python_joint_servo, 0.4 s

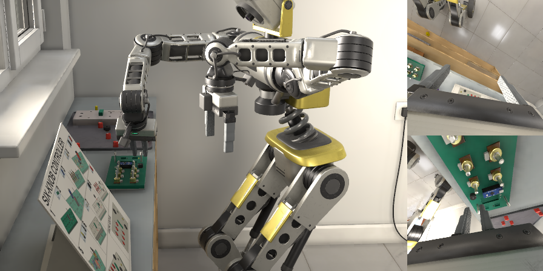R joints 92 5 -109 77 -81 101 4, 419 -71 65, -19 -44 -88, 91 -41 0, 21. L joints -14 113 26 126 114 -86 43, 321 312 223, 0 0 -100, 0 100 0, 110. Torso joints 316. Base. Camera 830 1588 710, -33 -89 -33, -94 34 1
right.servo_j([1.612, 0.094, -1.907, 1.347, -1.417, 1.756, 0.072])
right.gripper.move(0.021)
left.servo_j([-0.244, 1.966, 0.457, 2.193, 1.991, -1.497, 0.747])
left.gripper.move(0.110)
torso.move(0.316)
base.move(0.000, 0.000, 0.000)

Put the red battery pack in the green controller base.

right.servo_j([1.713, 0.511, -1.866, 1.802, -1.460, 1.657, 0.104])
right.gripper.move(0.039)
